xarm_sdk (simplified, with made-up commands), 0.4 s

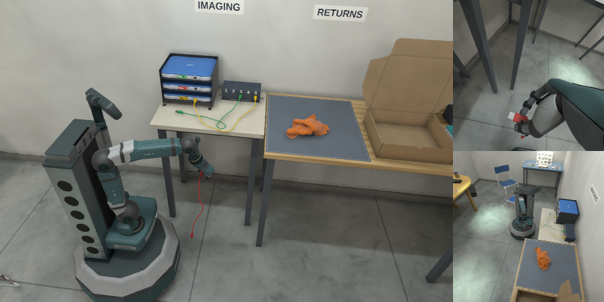R 417 164 649, -24 37 -90, 89 -28 -35, 6, tips 15 21 125, 21 44 118, 5 40 64. Base. Camera 628 -952 1740, -7 77 -64, 99 11 2
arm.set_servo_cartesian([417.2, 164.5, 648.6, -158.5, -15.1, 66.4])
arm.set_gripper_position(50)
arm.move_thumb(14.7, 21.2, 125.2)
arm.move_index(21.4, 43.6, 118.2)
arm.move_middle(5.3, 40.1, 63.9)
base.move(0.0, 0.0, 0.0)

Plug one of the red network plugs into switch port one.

arm.set_servo_cartesian([416.4, 164.1, 683.0, -158.4, -15.2, 66.4])
arm.set_gripper_position(0)
arm.move_thumb(18.6, 42.2, 121.0)
arm.move_index(18.2, 30.6, 109.5)
arm.move_middle(5.6, 40.7, 64.3)
base.move(0.1, 0.0, 0.0)
